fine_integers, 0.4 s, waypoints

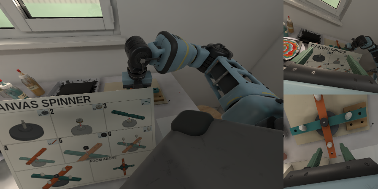R 460 -267 127, 18 -8 -98, -56 -83 -4, 57. L 432 126 352, 57 -72 -39, -71 -68 21, 110. Base. Head -43 43. Camera 201 -57 431, 53 -51 -68, -69 -73 0
45971,-26656,12708,29693,-9170,3039,5740,43212,12576,35177,21001,-7297,12405,11000,0,0,0,-7587,7441

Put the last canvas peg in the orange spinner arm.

43542,-30380,17767,30081,-9136,5150,6042,43192,12556,35089,21016,-7296,12402,11000,-22,-1,-1,-7583,7440
